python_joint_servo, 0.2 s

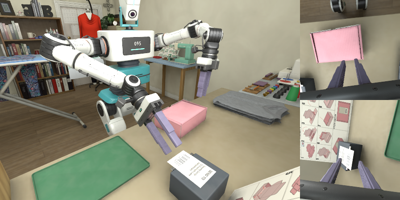R joints 100 48 -122 96 -151 41 -1, 685 -280 879, 82 -1 -57, -57 0 -82, 56. L joints 109 12 -112 62 -60 78 49, 569 56 935, 1 -13 -99, -9 99 -13, 30. Torso joints 302. Base. Camera 944 -595 1213, -69 60 -40, 66 75 0
right.servo_j([1.744, 0.833, -2.132, 1.682, -2.632, 0.712, -0.011])
right.gripper.move(0.056)
left.servo_j([1.898, 0.215, -1.959, 1.089, -1.048, 1.354, 0.860])
left.gripper.move(0.030)
torso.move(0.302)
base.move(0.000, 0.000, 0.000)

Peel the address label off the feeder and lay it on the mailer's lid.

right.servo_j([1.719, 0.791, -2.126, 1.594, -2.612, 0.669, -0.028])
